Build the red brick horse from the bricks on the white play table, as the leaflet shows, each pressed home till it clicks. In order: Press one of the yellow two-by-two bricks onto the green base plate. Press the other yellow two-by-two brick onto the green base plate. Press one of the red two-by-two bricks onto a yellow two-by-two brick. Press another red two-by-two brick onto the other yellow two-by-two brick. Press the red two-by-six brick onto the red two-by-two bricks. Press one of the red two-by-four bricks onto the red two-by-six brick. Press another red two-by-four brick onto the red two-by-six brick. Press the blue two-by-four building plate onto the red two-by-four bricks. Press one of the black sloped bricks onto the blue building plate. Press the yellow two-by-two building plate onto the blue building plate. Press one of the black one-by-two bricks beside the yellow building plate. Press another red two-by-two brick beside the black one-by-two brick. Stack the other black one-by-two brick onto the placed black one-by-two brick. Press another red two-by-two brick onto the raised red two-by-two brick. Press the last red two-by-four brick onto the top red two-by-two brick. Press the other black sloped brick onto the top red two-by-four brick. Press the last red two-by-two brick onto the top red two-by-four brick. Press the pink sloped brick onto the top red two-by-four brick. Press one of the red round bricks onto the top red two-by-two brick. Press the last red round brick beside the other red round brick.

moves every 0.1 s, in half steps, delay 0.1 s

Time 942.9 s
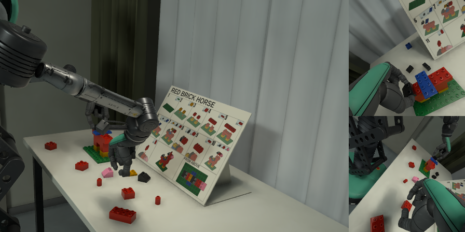C516 R467610482500600500446500584011t518529606i517566607m506544574r490540566l478539559e427524417 L433609590507599491416501446014t514473624i515433625m506455563r490457556l478458551e326571601

Lt500501500
L500500500t500501500i500498500
Lt500502500i500498500
L500492500t500506500i500494500m500500502r500501501l500501501
L500484500t501507500i500493500m500501506r500501502
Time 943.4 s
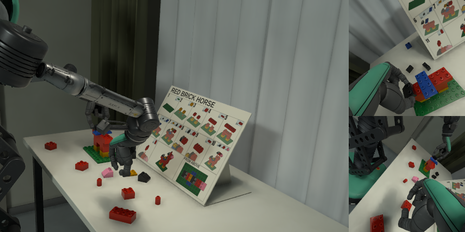C516 R467610482499600500446500584011t518529606i517566607m506544574r490540566l478539559e427524417 L433609589506599491416500446019t514477624i515430625m506455563r490457556l478458551e326571601

L500474500i500495500m500500506r500502506l500501504
L500470500m500500506r500501504l501503505
L500466500m500500506r500503504l501502506
L500468500r500501505l500500503
L500480500l500499503
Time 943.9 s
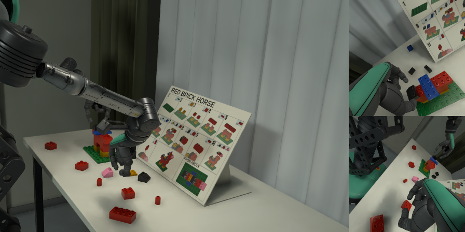C516 R467610482499600500446500584011t518529606i517566607m506544574r490540566l478539559e427524417 L433603589506599491416500446028t515483624i515424625m506456571r490459561l478461556e327571602

L500492500l501500502
Lm500500501l501500502
Lr500500501
hold
Lt500503501i500495501
Lt500512502i500486501
Lt500522501i500479500
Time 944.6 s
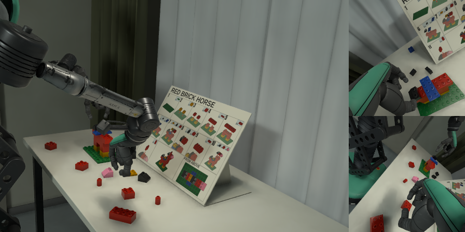C516 R467610482499600500446500584011t518529606i517566607m506544574r490540566l478539559e427524417 L433600589506599491416500446031t515485625i515421626m506456574r490460566l479461559e328570602

Lt500524498i500476497
Lt500518497
hold
hold
hold
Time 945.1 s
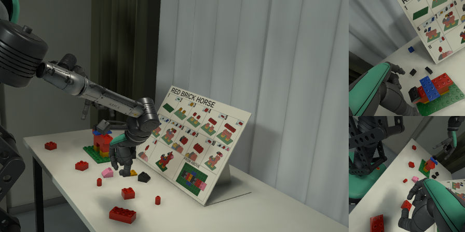C516 R467610482499600500446500584011t518529606i517566607m506544574r490540566l478539559e427524417 L433600589506599491416500446070t515511623i515395624m506456574r490460566l479461559e328570602

hold
hold
L502494498t500497501i500509502e503496505
L503490495t500492501i500515502
L506488491t500489501i500517496
L513488481t500488501i500513492
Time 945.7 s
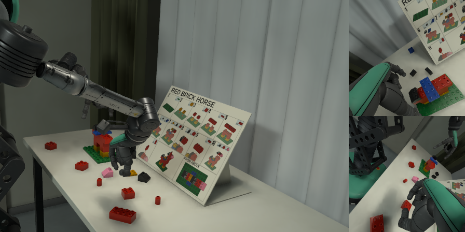C516 R467610482499600500446500584011t518529606i517566607m506544574r490540566l478539559e427524417 L433598588506599491416500446057t515505624i515409625m506456574r490460566l479461559e329570602

L523494471t501490498i501511485
L527502464502504500500t500489492i501511486
L532510455502510500500t501488485i502510491
L535516452502514502500t500490484i501510496
L535520450502518502500t501490489i502510500
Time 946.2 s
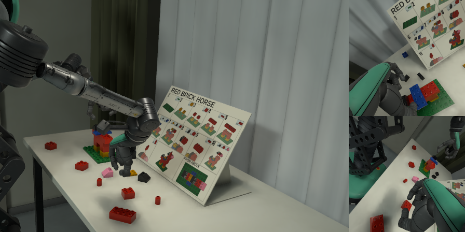C516 R467610482499600500446500584011t518529606i517566607m506544574r490540566l478539559e427524417 L440599579505600492413500450032t516488614i516425608m506456574r490460566l479461560e336572598

L535520450502520502500t501489495i502512500
L535522450502520502500t501489498i500505500
L535522450504520499500t501490500i500505500
L535524450504520499500t501493500
L533524451502518502500t500493500
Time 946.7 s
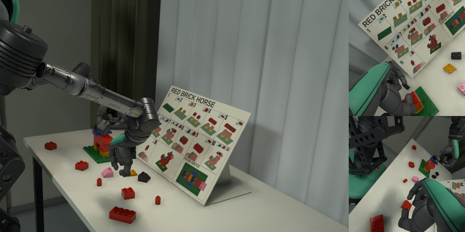C516 R467610482499600500446500584011t518529606i517566607m506544574r490540566l478539559e427524417 L449605566502600494406500467011t517473607i518437608m506456574r490460566l479461560e346572593

L533524452502518502500t500503499i501503499e538494486
L533526452504520499500t500499498i501507497m500500498r500499498l500500498
L533526452504520499500t500499500i500501500m500501500r500499500l500501500
L533526452502520500500m500500501
L533526452502518500500m500500501r500500501l500500501
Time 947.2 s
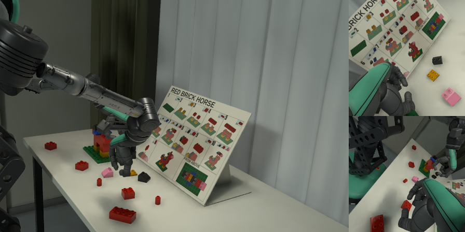C516 R467610482499600500446500584011t518529606i517566607m506544574r490540566l478539559e427524417 L460613552500600498401500486005t517469606i518441607m506457574r490459566l479461559e358570587

L532528455504518499500t500498500i500498500
L531528459504518499500t500499500i500499500
L527528462502514500500
L522526467502510500500e530484488
L515524474500506498500e531482500
